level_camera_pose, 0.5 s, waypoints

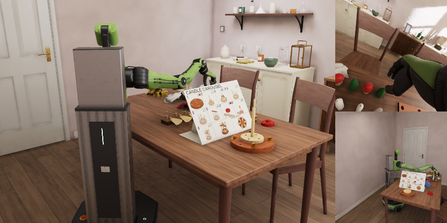R 295 540 2342, -1 99 14, 90 -6 44, 26, tips 15 26 124, 24 67 126, 6 67 125, -10 40 66. Base. Camera 672, -1 30 95, 100 2 0
R574635835499599514590494544026t500500500i500500500m500500500r500500500 B500500500

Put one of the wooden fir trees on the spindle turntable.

R572640835503599514589491545026i500501500r500500501
